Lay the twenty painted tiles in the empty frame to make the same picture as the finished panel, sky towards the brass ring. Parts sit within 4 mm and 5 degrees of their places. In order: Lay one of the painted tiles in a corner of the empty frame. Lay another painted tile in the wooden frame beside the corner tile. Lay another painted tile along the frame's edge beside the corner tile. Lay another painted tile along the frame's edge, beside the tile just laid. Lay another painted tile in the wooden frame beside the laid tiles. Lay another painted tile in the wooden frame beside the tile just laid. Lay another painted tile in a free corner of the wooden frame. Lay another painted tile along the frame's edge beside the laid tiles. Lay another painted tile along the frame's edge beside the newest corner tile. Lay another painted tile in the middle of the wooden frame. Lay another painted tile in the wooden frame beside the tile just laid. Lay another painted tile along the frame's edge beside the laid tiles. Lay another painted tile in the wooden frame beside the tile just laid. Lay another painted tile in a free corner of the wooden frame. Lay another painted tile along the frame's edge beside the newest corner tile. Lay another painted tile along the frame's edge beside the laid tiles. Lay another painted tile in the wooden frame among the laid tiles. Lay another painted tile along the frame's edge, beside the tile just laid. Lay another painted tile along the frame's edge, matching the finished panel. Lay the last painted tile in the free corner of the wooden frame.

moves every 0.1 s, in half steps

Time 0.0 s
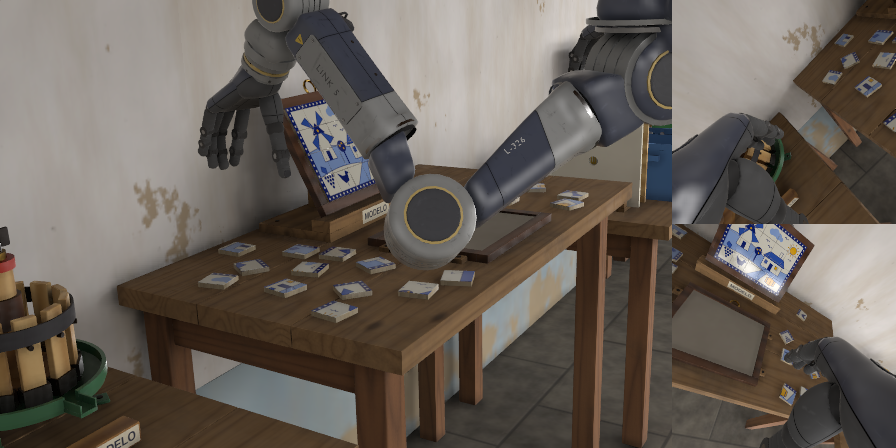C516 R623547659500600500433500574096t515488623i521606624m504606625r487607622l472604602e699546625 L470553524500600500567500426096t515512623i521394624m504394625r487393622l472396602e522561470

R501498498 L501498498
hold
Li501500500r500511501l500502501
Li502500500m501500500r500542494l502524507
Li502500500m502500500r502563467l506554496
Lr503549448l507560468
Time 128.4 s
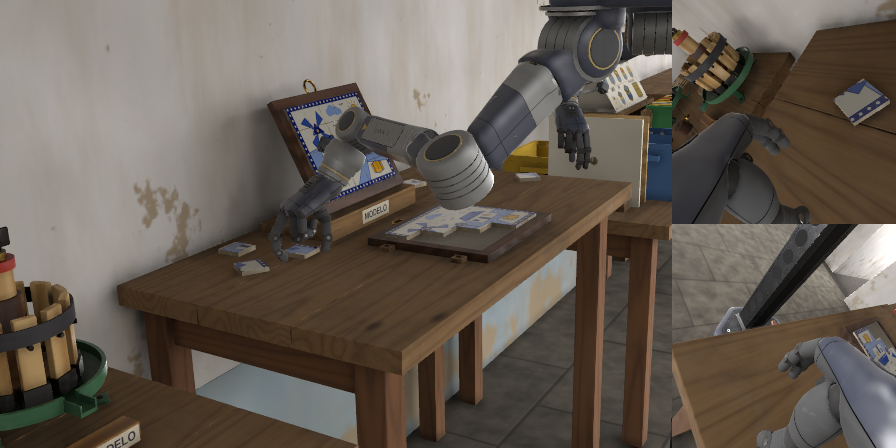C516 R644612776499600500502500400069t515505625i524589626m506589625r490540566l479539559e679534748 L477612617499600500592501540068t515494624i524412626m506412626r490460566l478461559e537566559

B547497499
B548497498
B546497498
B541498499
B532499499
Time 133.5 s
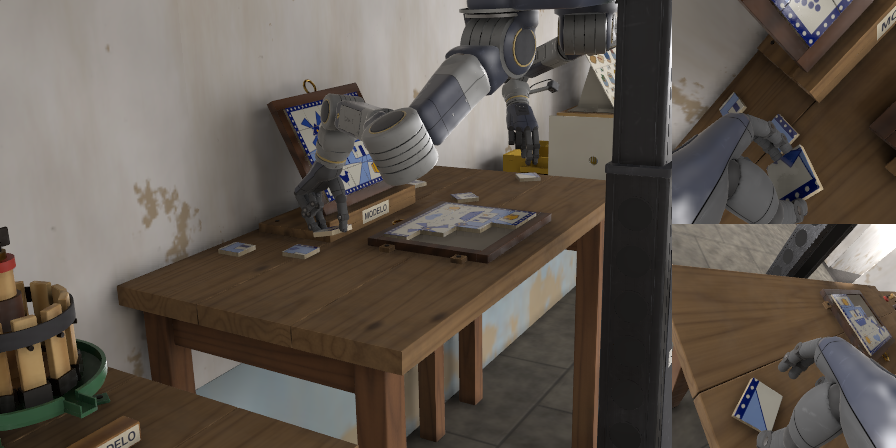C516 R619613796500600499501499400069t515505625i524589626m506589625r490540566l479539559e656534767 L494611648514597481563477426049t515487624i524423625m507423625r490457555l478458551e521557561

L592500521502578499500e498484491
L590500520506576501500e499486496
L590502520508576501500e499488496
L589504518511576501500e496490498
L588504517514576499500
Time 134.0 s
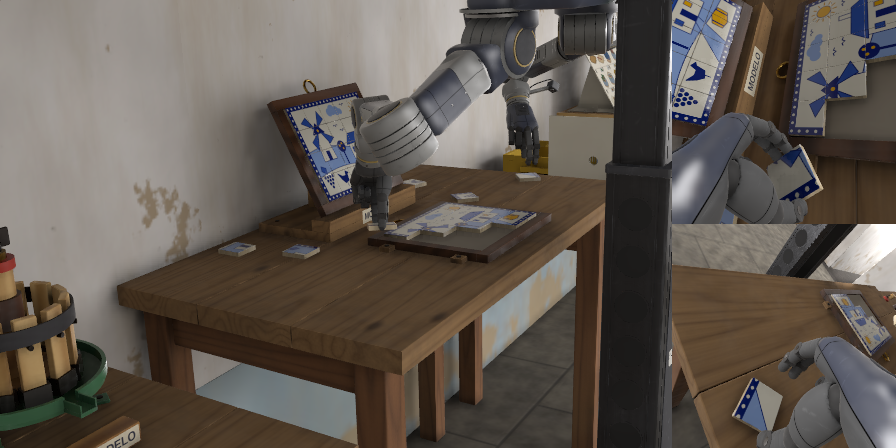C516 R619613796500600499501499400069t515505625i524589626m506589625r490540566l479539559e656534767 L518612654499599483495483402049t515487624i524423625m507423625r490457555l478458551e520553560

L587504515517576496500
L575512514519568495500
L563518511517556492500
L545522508512540493500
L525522503509524495500
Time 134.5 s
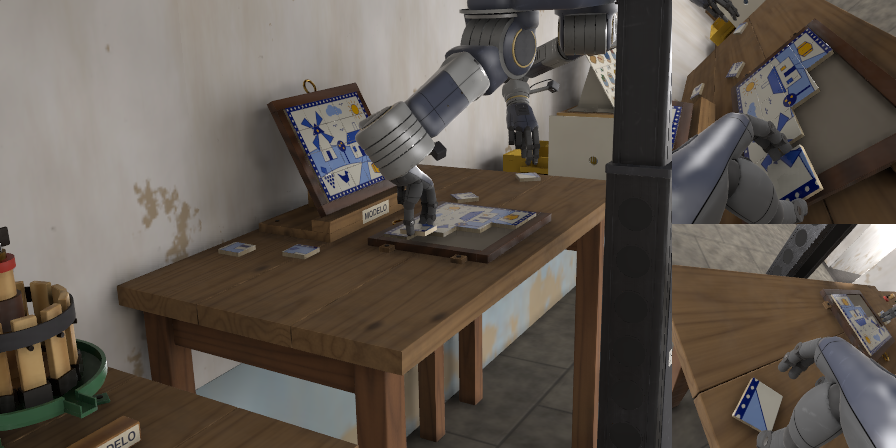C516 R619613796500600499501499400069t515505625i524589626m506589625r490540566l479539559e656534767 L535616658499600499445498416049t515487624i524423625m507423625r490457555l478458551e519555562

L513514500506510498500
L503504497502502499500
hold
hold
R501534494 L500508497500502500500
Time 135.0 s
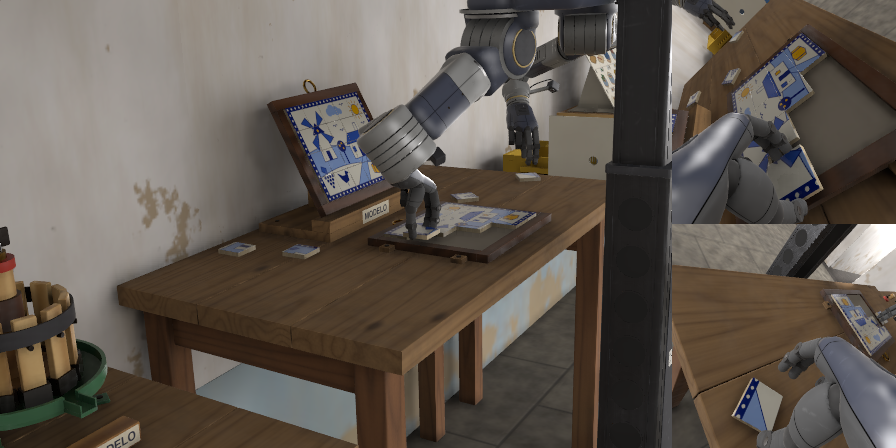C516 R619614796500600499501499400069t515505625i524589626m506589625r490540566l479539559e656534767 L536618658500600500443500418049t515487624i524423625m507423625r490457555l478458551e519556562

R501566494 L500516497
R500560497502500499500 L497512500
R500534497e485516504 L496504501
R500514497 L498502501497500503500
Rm500499500 L500502500492500506500
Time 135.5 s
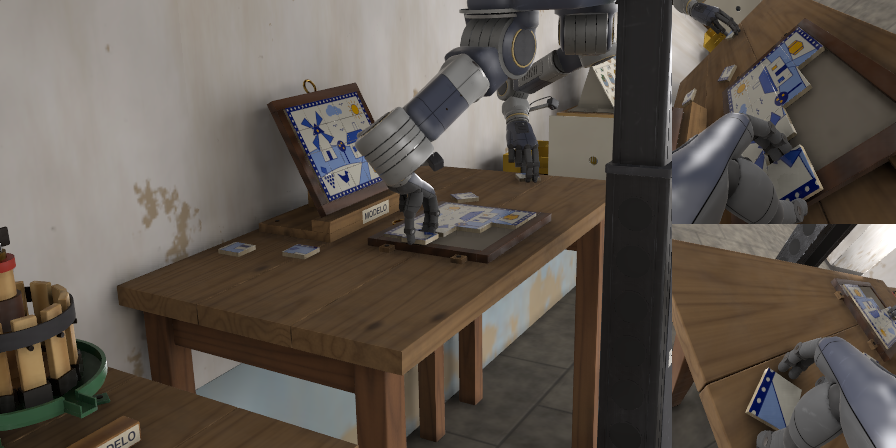C516 R619624796500600500501500400069t515504625i524589626m506588625r490540566l479539559e653541767 L535620659499600498442498418049t515487624i524423625m507423625r490457555l478458551e519557563

R502506499t500505500i500498500m500497500r500500499 L501502502491500508500
Rt500510500i499496500m500496500r500500497l500500497 L500500503492500506500
L501500502495500504500
Ri500496500r500500497
Rt500505500i500498500m500499500r500500497l501501498
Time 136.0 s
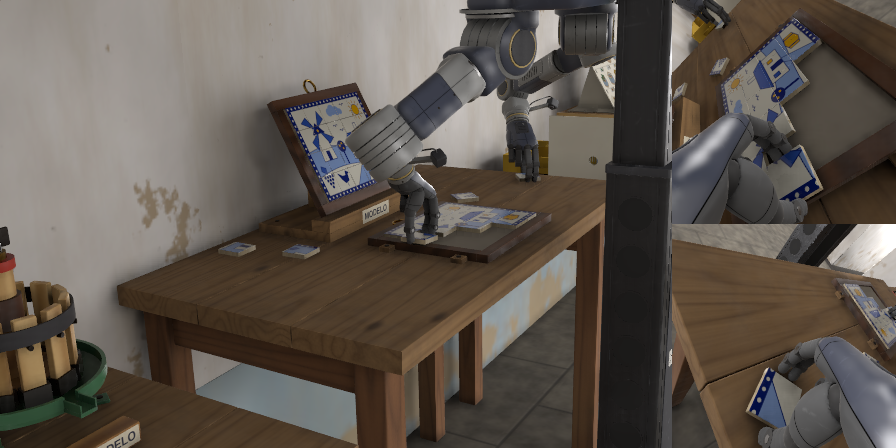C516 R619624796500600500501500400062t515509625i523587625m506585625r490540562l479540556e653541767 L535620659495600493443492419049t515487624i524423625m507423625r490457555l478458551e515556567

Rt500502500i500499500m500501500r500500497l500501498
Rt500501500r500501498
Rt500499500i500501500
Rm500502501r499501501l500499501
Rr499500502l500499502 L501500502
Rt500498500r500500503
Rl501500502
Rr500500502
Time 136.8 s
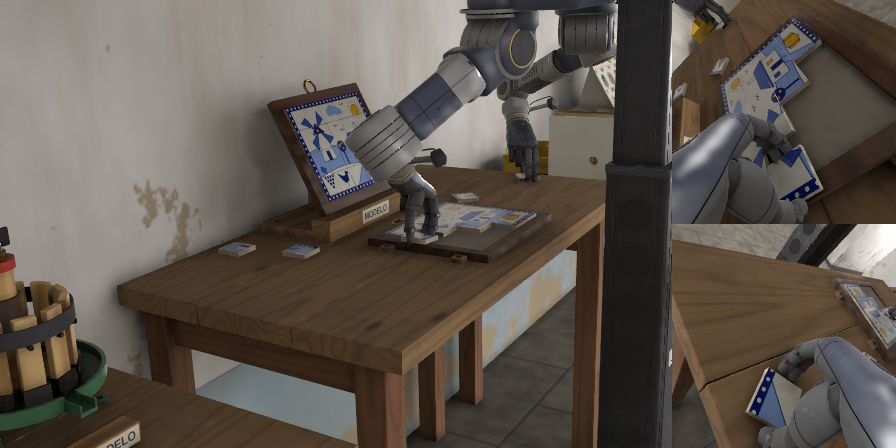C516 R619624796500600500501500400063t515509624i523587625m506585625r490541563l479540557e653541767 L535620659495600493443492419049t515487624i524423625m507423625r490457555l478458551e515557567

hold
Rt500507500i500495500m500496500 Lt501487499i500506500m499506499
R502504499t501517499i500490500m500491499r500500499l500500499 Lt499500500i500501500m500501500
Rt502527496i499485499m500486498r500500497l500500498 L502500499502500499500t500501500i500499500m500499500
Rt502529494i499485498m500486497 L500500497505500496500t500502500i500497500m500497500
Rt502528494i499484498m500484497r500500497l501501498 L501496494512500490500t500503500i500496500m500496500
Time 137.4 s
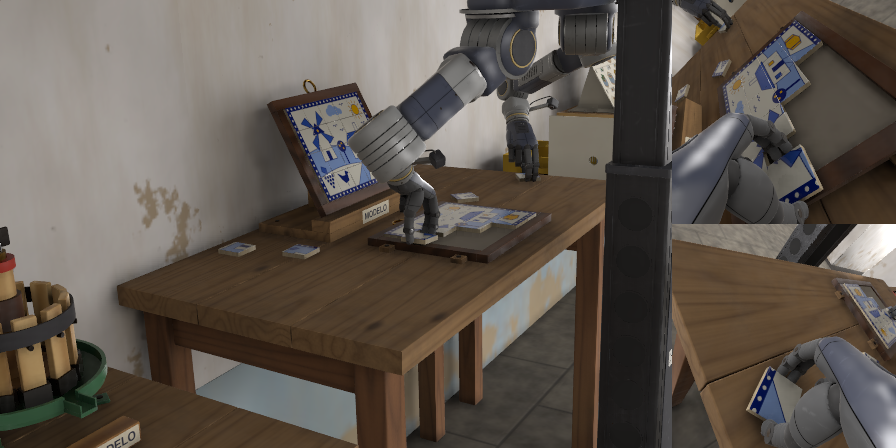C516 R619624796500600500501500400050t515516624i523581625m506580625r490540561l479540556e653541767 L535620659498600496442495418055t515490624i524420626m507420626r490457555l478458551e516557566

Rr500500497l501501498 L502492493523500484500t500507500i500492500m500492500r500501502l500501501
R502504496l500501498 L503492497524498486500t500506500i500492500m500492500r500504504l501502505
Rt501528493r500501497l500500498 L508494507517498489500t500503500r500501505l500501504e524510486
L514496517508500494500i499498500r500501503l501502504
Rl500501498 L517498525503500497500r499499504l500501504
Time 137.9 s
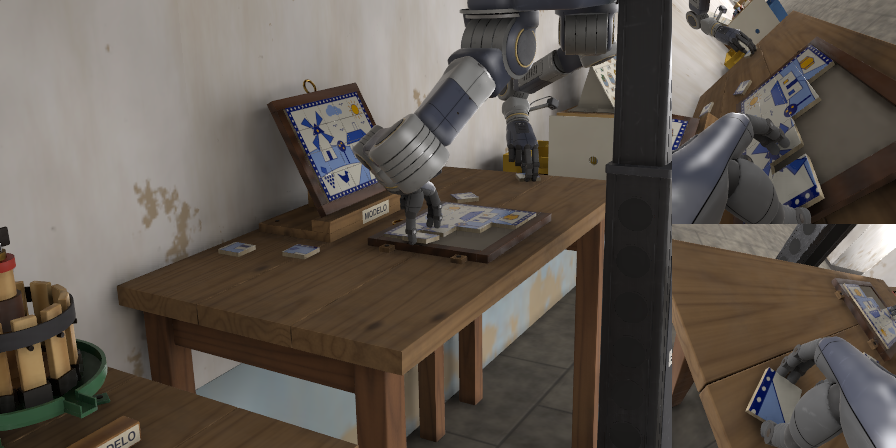C516 R619624796500600500501500400049t515515624i524579625m506579625r490541557l479541552e653541767 L538619661508599511444514419070t514497624i524412626m507412625r490459561l479461556e524559560

L517500525t501499500r499500504l501501504
Rr500501499 L514500520
R501494494 L509500511t500494500r500500502
R500476490 Lt500495500
R493458475500504500500 L500492497r500501501
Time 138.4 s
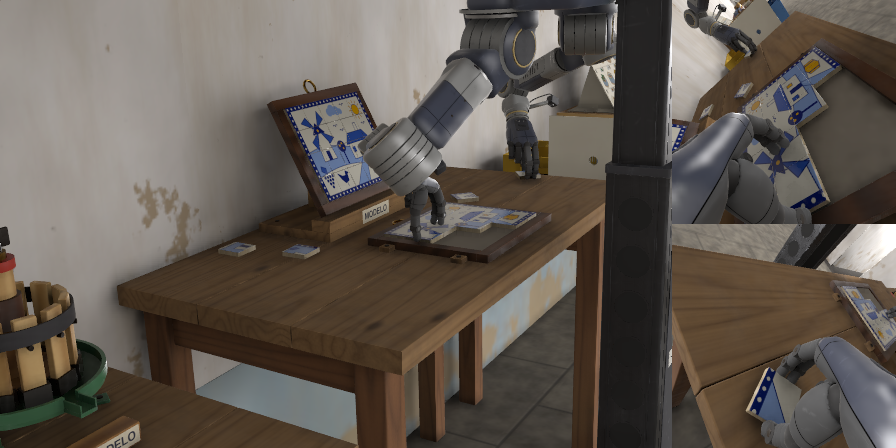C516 R619621795500600500501500400049t515515624i524579625m506579625r490542556l478542551e655539767 L540618665508599511444514419069t515495624i523412626m507412625r490459565l479461559e522561563

R483450447500508500500t502527494i499487498r499501499e541468487 L499476493t500496500r500501501
R473456416500512500500e551472480 L488470489497496503500t500498500
R466470391498514501500e555478473 L472476484488488507500t500501500
R462482379498516501500e550488473 L447486479480476511500t500502500
R459492376500516500500e537502476 L419494473476462512500
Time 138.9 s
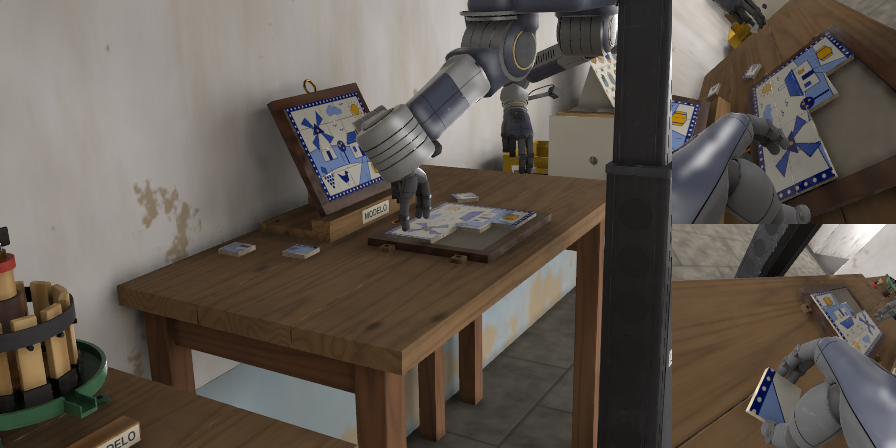C516 R610613768500600500488500401049t515515624i524579625m506579625r490543556l478542551e668533761 L530613661501600501455501411067t515494624i523411626m507412625r490460566l479461559e519556562

R458496377498516501500e529504479 L397496470476452512500
R459500376498518501500e520510484 L384496470476446509500
R459500376498518501500e514510489 L379494477481444505500
R459498376498516501500e502514496 L378494485488444502500
R459498376498516501500e493514503 L376498492493442501500
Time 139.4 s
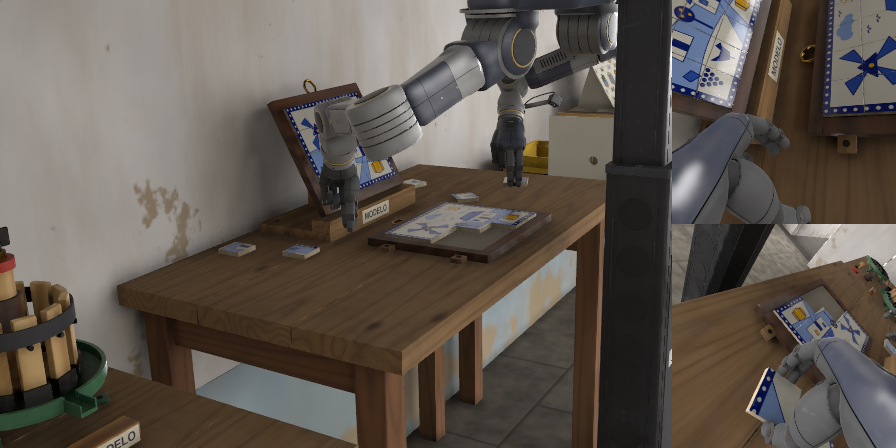C516 R598613734500600500473500404049t515515624i524579625m506579625r490543556l478542551e673535757 L497612655502599483506483402068t515494624i523411626m507412625r490460566l479461559e515548562

R459498376498516501500e479518512 L378500501498442501500
R461500378500516500500e466520522 L378500508503444503500
R461500378500518500500e446528528 L379500515505444503500
R461500378498518501500e427534533 L381502524508444507500
R461500378498516501500e409560527 L383504533510444510500
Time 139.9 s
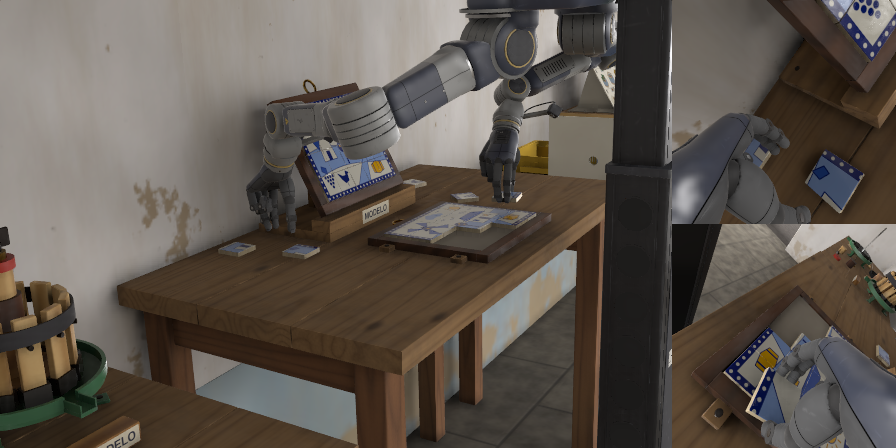C516 R586613700500600500458500409049t515515624i524579625m506579625r490543556l478542551e660541764 L463612659507599490558488419068t515494624i523411626m507412625r490460566l479461559e508549571

R461498378500516503500e403596507 L392506538512448511500
R461498378500518503500e400626478 L409512540512454511500
R462502386500516500500e405634453 L432516534509464511500
R468508403500514500500e419618437 L458520524506478511500
R477514424500512500500e445584441 L477518513503488507500
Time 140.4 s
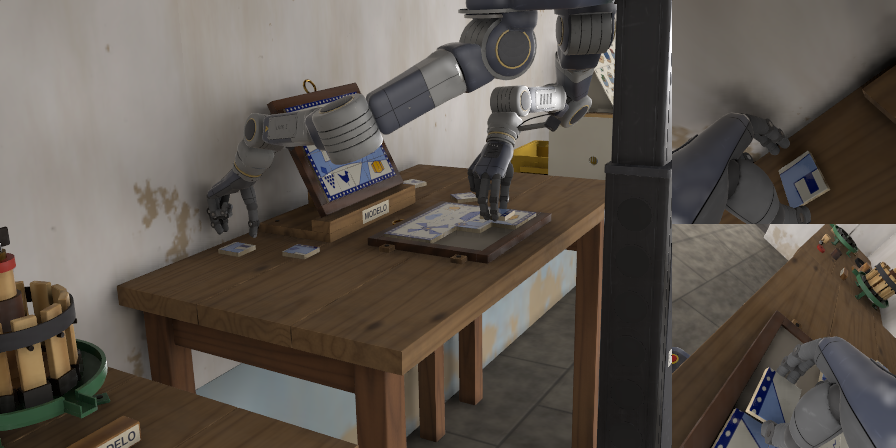C516 R576614669500600499446500416049t515515624i524579625m506579625r490543556l478542551e634573757 L442616668501600499582499443068t515494624i523411626m507412625r490460566l479461559e502553585

R487518449500508503500e470550457 L494508505
R494518474500504503500e490524475
R498508491 L504500502
hold
R503500500500500500500
R503500500
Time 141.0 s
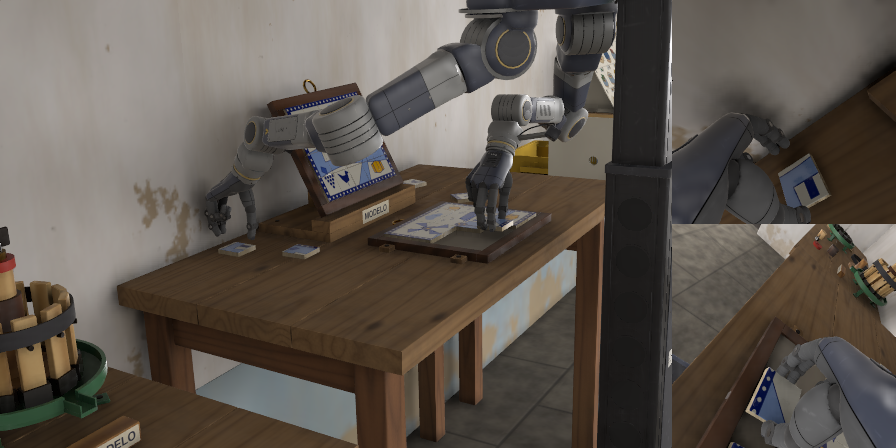C516 R574617664500600500443499418049t515515624i524579625m506579625r490543556l478542551e630581750 L441617669500600500583500444068t515494624i523411626m507412625r490460566l479461559e502554586

hold
hold
hold
R503500503 L503496500
hold
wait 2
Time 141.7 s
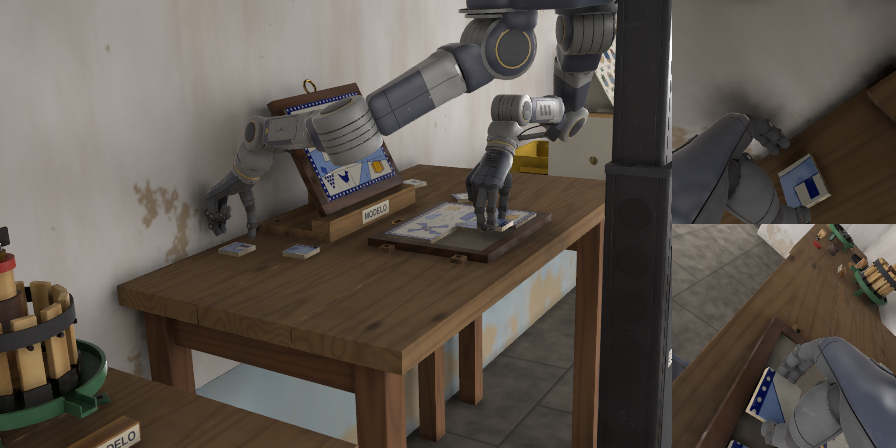C516 R574617665500600499443499418049t515515624i524579625m506579625r490543556l478542551e630580751 L441617669500600500583500444068t515494624i523411626m507412625r490460566l479461559e502554586

R505502503 L502506496501500502500
R505504506 L502516493
R504510505 L503520495
R503514503 L503520497
R500510503 L502526499
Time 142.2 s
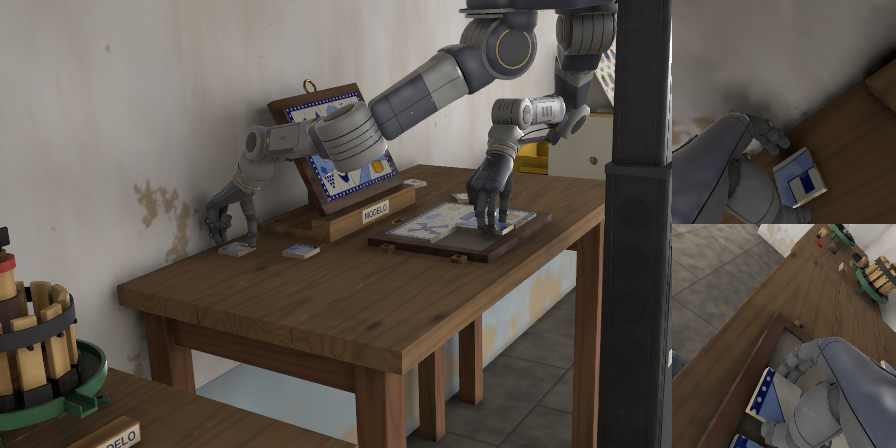C516 R574620666500600500443500418049t515515624i524579625m506579625r490543556l478542551e631579752 L441622668500600500583501444068t515494624i523411626m507412625r490460566l479461559e503556586

R498504501 L502528499
R498500501 L503518500
R500500500
R502504499
R502506499
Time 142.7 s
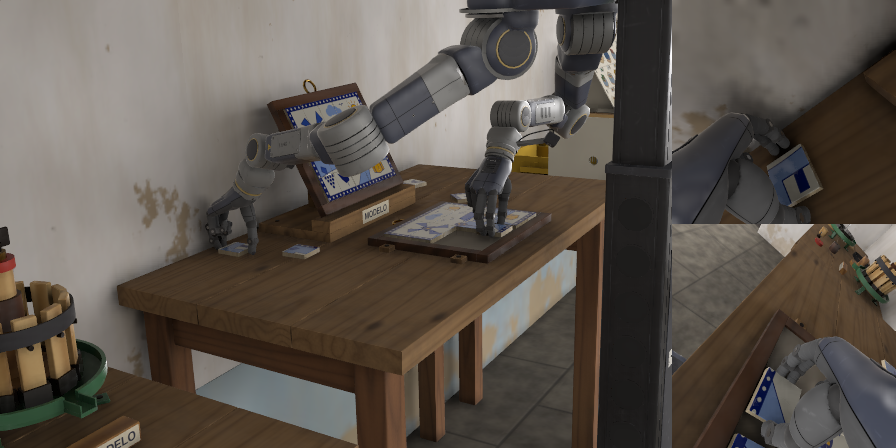C516 R574621666500600500443499418049t515515624i524579625m506579625r490543556l478542551e631579752 L441624668499600500583501444068t515494624i523412626m506412625r490460566l479461559e504558587

R501506502
R501504502
hold
hold
Rt502520497i499491499m500489497 Lt500495500i500503499m500504500
Rt500507500i500497500m500496500 Lt500487500i500510499m500512500
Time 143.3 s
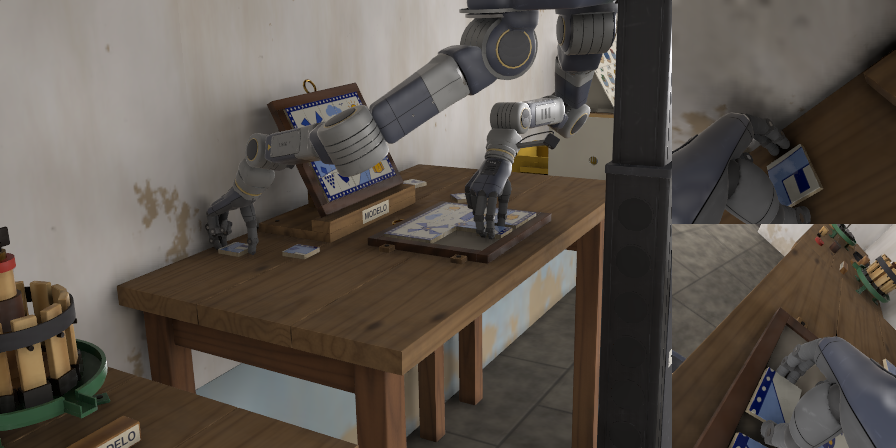C516 R574621666500600500443499418050t515515624i524579625m506579625r490543556l478542551e631579752 L441624668499600500583501444065t515494624i523414625m506413625r490460566l479461559e504558587

R502498499503500497500t500499500i500501500m500501500 Li500511500
R500496497508500494500t500498500i500502500m500502500 Lt501494500i500502500m500501500
R499494496515500490500t500498500i500503500m500503500 Lt502485499i500505500m500503499r500499498l500499499
R501490494521500488500t500497500i500504500m500504500 Lt502474496i499510499m500509498r500500497l500500497
R506492501518500488500t500492500i500507500m500508500r500498504l501498502 Lt503471494i499513498m500512497r500500497l501500497
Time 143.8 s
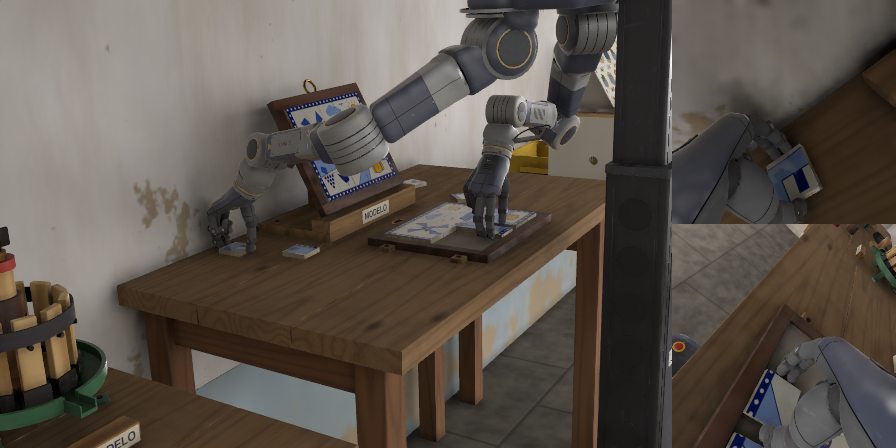C516 R574620666508599512444514418059t515510625i524584626m506584625r490543556l478542551e624584746 L442624668500600500583500444050t515486624i523421625m506421625r490460563l479461557e504558587

R512496511511500491500t500493500m500506500r500499504l500499503 Lt502470494i499516498m500514497r500500497l501499497
R516498520t500496500m500503500r500498507l501498506 Lm499515497r500500497l501499498
R519498526 Lr500500497l500500498
R515498521r500500503l500500503 Lt502470493i499515497r500499497l500500498
R508500514r500500502l500500502 L503502497500502500500
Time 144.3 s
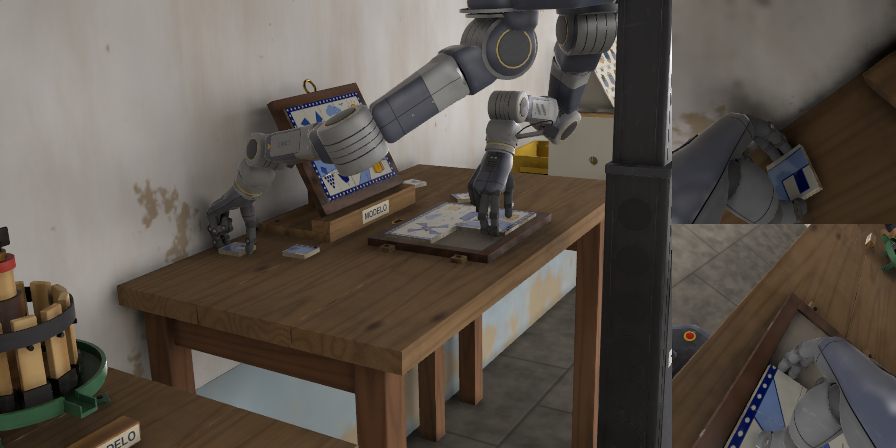C516 R578619671510598515444518419069t515505625i524589625m507589625r490541564l478540558e625581749 L441624668500600500583500444049t514486624i524422625m506422625r490459559l479460554e504558587

R505500506r500500502 L506486495500504500500m500513497r500499497l500499498
R504498502 L512466493497508497500t502471494r500499498e494476487
R502484499i500498500r500500501l501500501 L532452489495524494500e496466475
R500470500m500498500r500500501 L556452480491542492500t502473495i499514498m500512497r500499499l500499499e502466465
R503466516495502504500 L577458471490558490500i499513498e507466458
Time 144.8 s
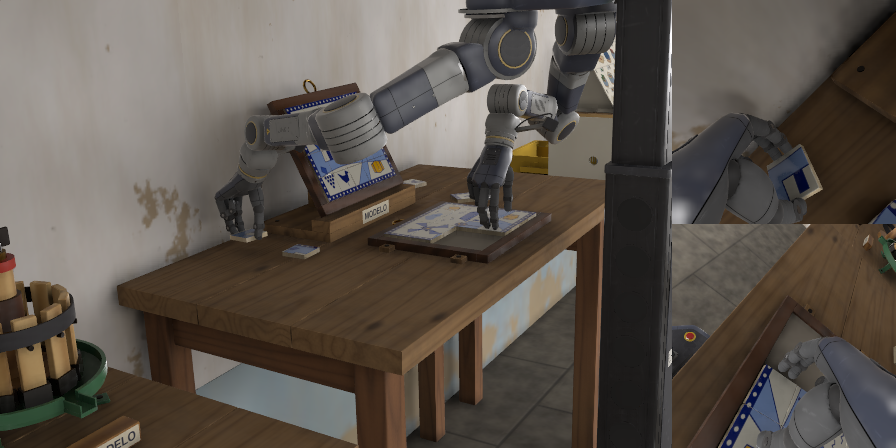C516 R578615672510598514444517419069t515505625i524588625m507588625r490540566l479539559e625581749 L450615664504600494566493425049t514486624i524422625m507422625r490458557l478459551e504552581

R505470542489504509500 L595464467487570490500t502474495r500499499
R507484576488504510500e608428551 L603476471485576491500t502475495i498512498m499511497
R509498603486506508500e637404546 L606488476487578493500
R507506620486508508500e636394529 L606496479487578497500
R499506627488508510500e613404506 L607496480489578499500t503473495i499513498m500512497
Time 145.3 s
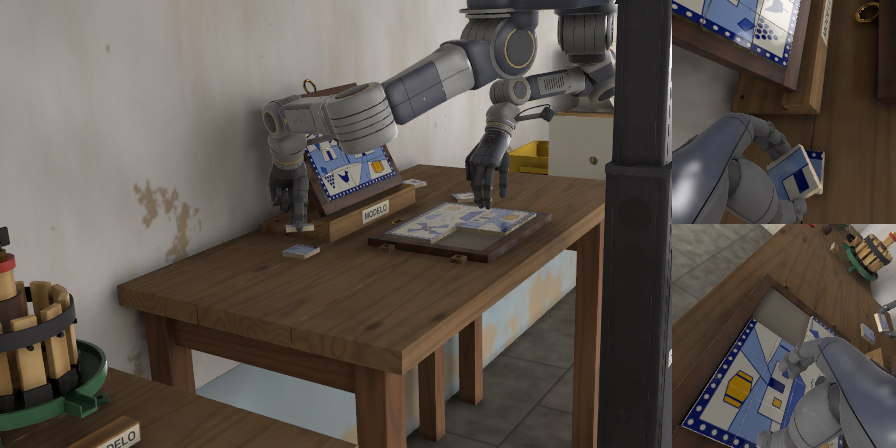C516 R579613697502600502438502421068t515505625i524588625m507588625r490540566l479539559e653561760 L478611656499598480500480402049t514486624i523422625m506422625r490457556l478458551e507547571

R490502628492508506500e574432497 L606496481492576499500
R485502625498508501500 L606498484494576499500
R481500620500506500500 L606500489497578500500
R477500618500506500500 L606500491499578498500e493494508
R472500618500508500500 L607500496500576497500
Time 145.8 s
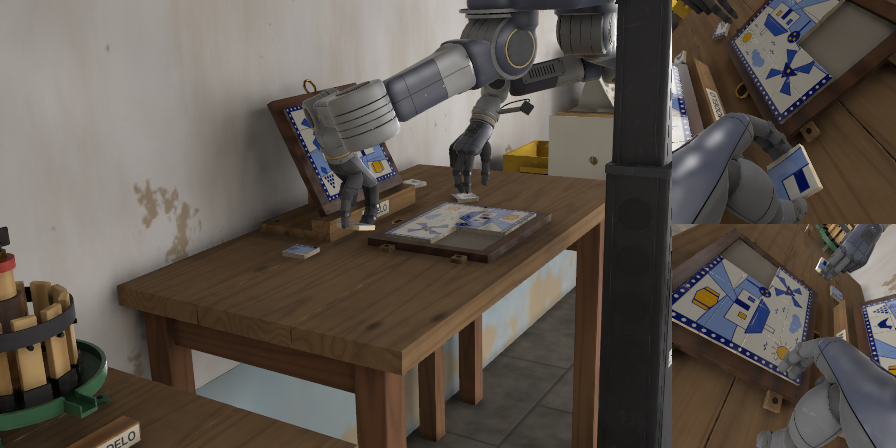C516 R573613732500600499433499426068t515505625i524588625m507588625r490540566l479539559e665550759 L507611653483597483434476428049t515486624i523422625m506422625r490457556l478458551e508546570

R468500616500508500500 L607500499500576497500
R461500614500508500500e459498523 L605502503501576494500
R455500613503508500500e447496527 L602502505504576492500
R450500613503508500500e439498526 L600502509504576489500t501473494i499514498
R447498610500508500500e430498525 L601502514500576487500
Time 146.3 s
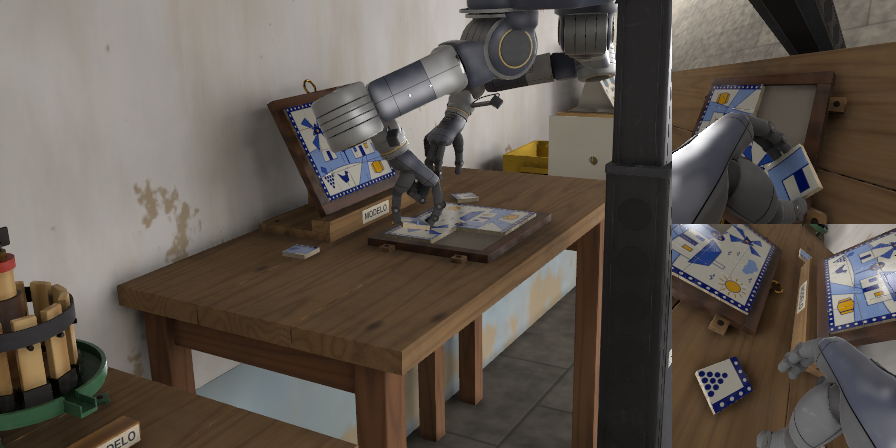C516 R561613764499600499427499431068t515505625i524588625m507588625r490540566l479539559e653550765 L535611655483599499402483492049t515486624i523422625m506422625r490457556l478458551e502548581

R441498609500508500500e418496525 L600504519499574486500
R437500607503508500500e407496521 L597506522497572484500
R442504593503508500500e404496515 L586510523496566485500
R449508574503506500500e411496508 L573516521494554487500
R465514552503504500500e429500501 L553520514496538488500
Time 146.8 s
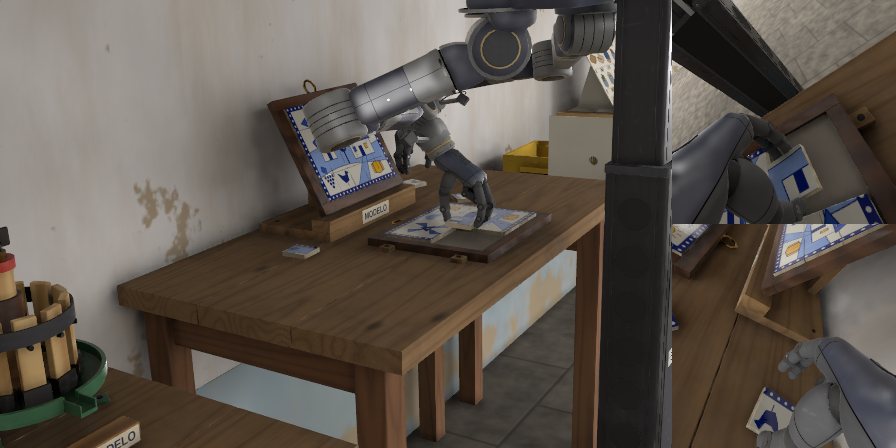C516 R545614790499600499423499436068t515505625i524588625m507588625r490540566l479539559e628549770 L559615662497600501414497551049t514486624i524422625m507421625r490457556l478458551e497554614

R478518530503504500500e448506499 L532520508495522491500
R490512510e472504500 L515514503498510494500
R498504501
hold
R503498497500500500500
